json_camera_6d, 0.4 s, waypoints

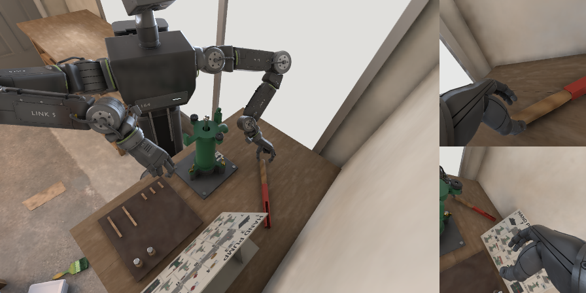R -168 64 593, -7 63 77, 93 33 -18, 38, tips 12 14 105, 20 65 105, 5 65 105, -8 34 55, -18 33 50. L 213 62 1002, 0 88 47, -100 -3 4, 38, tips 12 -13 105, 20 -64 105, 5 -65 106, -8 -33 56, -18 -33 50. Base. Camera 839, 7 -63 -77
{"right": {"position": [-0.168, 0.064, 0.593], "rotation": [0.364, -0.701, 0.613, 0.929, 0.325, -0.179], "gripper": 0.038, "thumb": [0.012, 0.014, 0.105], "index": [0.020, 0.065, 0.105], "middle": [0.005, 0.065, 0.105], "ring": [-0.008, 0.034, 0.055], "little": [-0.018, 0.033, 0.050]}, "left": {"position": [0.213, 0.062, 1.002], "rotation": [-0.051, 0.470, -0.881, -0.999, -0.027, 0.044], "gripper": 0.038, "thumb": [0.012, -0.013, 0.105], "index": [0.020, -0.064, 0.105], "middle": [0.005, -0.065, 0.106], "ring": [-0.008, -0.033, 0.056], "little": [-0.018, -0.033, 0.050]}, "base": [0.000, 0.000, 0.000]}

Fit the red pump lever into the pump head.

{"right": {"position": [-0.168, 0.064, 0.593], "rotation": [0.364, -0.702, 0.613, 0.928, 0.325, -0.179], "gripper": 0.038, "thumb": [0.012, 0.013, 0.105], "index": [0.021, 0.065, 0.105], "middle": [0.005, 0.065, 0.105], "ring": [-0.008, 0.034, 0.055], "little": [-0.018, 0.033, 0.049]}, "left": {"position": [0.213, 0.062, 1.002], "rotation": [-0.052, 0.470, -0.881, -0.999, -0.027, 0.044], "gripper": 0.051, "thumb": [0.012, -0.004, 0.106], "index": [0.019, -0.076, 0.106], "middle": [0.005, -0.073, 0.106], "ring": [-0.008, -0.033, 0.068], "little": [-0.017, -0.032, 0.056]}, "base": [0.000, 0.000, 0.000]}
